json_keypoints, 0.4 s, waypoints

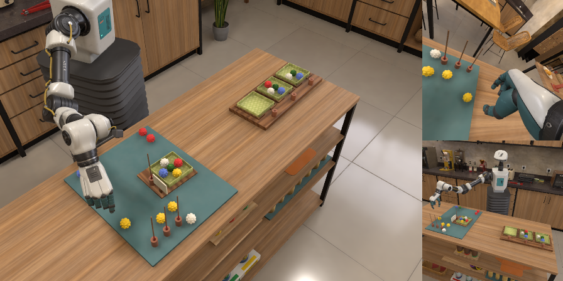R 511 -683 146, 0 0 -100, 76 -65 0, 28, tips 15 17 125, 15 76 125, 6 44 74, -10 40 66, -21 39 59. Base. Camera 1051 -1213 1095, -27 65 -71, 93 37 0
{"arm": {"points": [510.8, -682.9, 266.4, 492.4, -667.0, 146.4, 528.6, -698.2, 146.3], "thumb": [15.0, 17.0, 124.6], "index": [15.1, 76.0, 125.4], "middle": [6.5, 43.7, 74.2], "ring": [-10.1, 40.2, 65.8], "little": [-21.5, 39.3, 59.1]}, "base": [0.0, 0.0, 0.000]}

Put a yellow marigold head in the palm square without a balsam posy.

{"arm": {"points": [531.3, -664.1, 239.4, 512.7, -649.4, 119.3, 549.7, -679.7, 119.4], "thumb": [15.1, 16.7, 124.6], "index": [15.0, 75.8, 125.4], "middle": [6.5, 43.7, 74.3], "ring": [-10.1, 40.2, 65.2], "little": [-20.8, 38.5, 58.4]}}
